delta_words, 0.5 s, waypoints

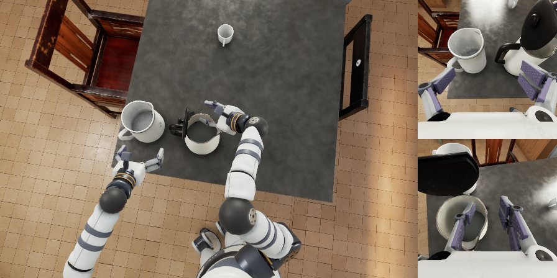R -6 876 256, -64 66 40, 45 -10 89, 50. L -227 851 115, 13 71 69, 99 -3 -16, 120. Camera 1878, 0 98 18, 100 0 0

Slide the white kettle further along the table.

R down 12 away 1 tipaway 0 L right 0 tipaway 0
